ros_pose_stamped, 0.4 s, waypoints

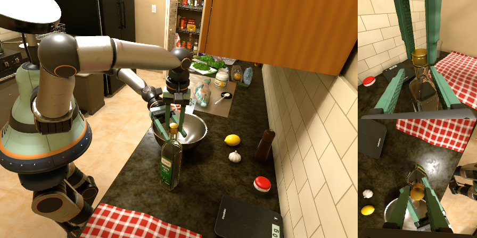R 386 -393 287, 0 0 -100, -84 54 0, 32. L 397 -391 242, 1 -97 -24, -100 0 -1, 56. Camera 79 -895 715, 45 70 -56, 87 -49 8
right_pose: {position: {x: 0.3865, y: -0.3925, z: 0.2866}, orientation: {x: 0.479, y: -0.878, z: 0.000, w: 0.000}}
right_gripper: {position: 0.0317}
left_pose: {position: {x: 0.3970, y: -0.3913, z: 0.2423}, orientation: {x: 0.556, y: -0.559, z: 0.439, w: 0.431}}
left_gripper: {position: 0.0557}

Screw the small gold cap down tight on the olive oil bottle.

right_pose: {position: {x: 0.3863, y: -0.3934, z: 0.2797}, orientation: {x: 0.481, y: -0.877, z: -0.003, w: 0.003}}
right_gripper: {position: 0.0000}
left_pose: {position: {x: 0.3930, y: -0.3921, z: 0.2411}, orientation: {x: 0.558, y: -0.558, z: 0.436, w: 0.433}}
left_gripper: {position: 0.0397}
